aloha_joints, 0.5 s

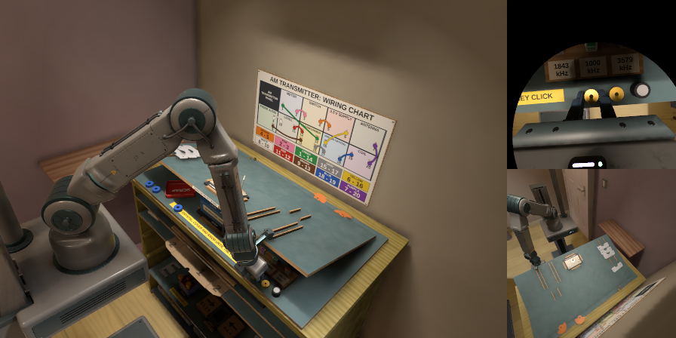R joints 33 46 -12 122 97 21 -136, 439 -276 842, 34 1 -94, 3 -100 0, 25. Torso joints 593. Base. Camera -74 -739 1700, 59 58 -56, 73 -68 7
[0.567, 0.800, -0.202, 2.127, 1.690, 0.373, -2.368, 0.23, 0.593, 0.000, 0.000, 0.000]

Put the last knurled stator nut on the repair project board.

[0.569, 0.760, -0.209, 2.148, 1.633, 0.372, -2.320, 0.36, 0.593, 0.000, 0.000, 0.000]
